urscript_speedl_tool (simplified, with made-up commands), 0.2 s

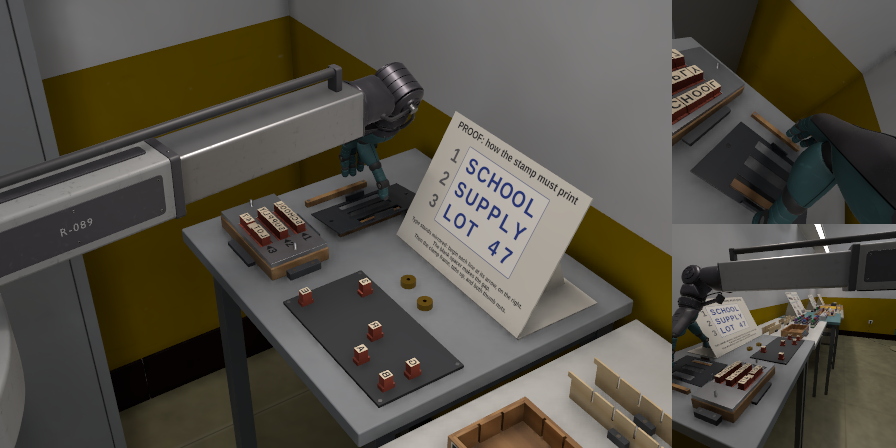R 18 900 1458, 7 99 -12, -51 14 85, 93, tips 15 -14 120, 21 107 117, 4 109 121, -13 109 117, -28 106 96. Base. Camera 963, -2 56 83, 100 4 0

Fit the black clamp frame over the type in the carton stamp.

speedl(in_tool([0.002, 0.002, 0.007, 0.00, 0.00, 0.00]), a=5)
rq_move(0)
set_thumb([0.000, 0.000, 0.000])
set_index([0.000, 0.000, 0.000])
set_middle([0.000, 0.000, 0.000])
set_ring([0.000, 0.000, 0.000])
set_little([0.000, 0.000, 0.000])
set_base([0.000, 0.000, 0.00])
